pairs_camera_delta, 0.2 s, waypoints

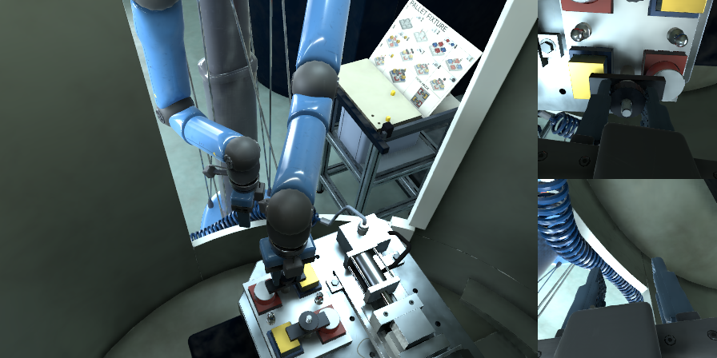R -56 87 1065, 0 63 78, -15 77 -62, 52. L 35 194 852, 0 63 78, -96 21 -16, 35. Base. Camera 1252, 0 -63 -78

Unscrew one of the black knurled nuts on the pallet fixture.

R: position x=+0 y=+0 z=+0 | L: position x=+0 y=+0 z=-1 rotation rx=-0.1 ry=-16.7 rz=-20.6 grip=-10 | base forward=+0 left=+0 turn_left=+0.0
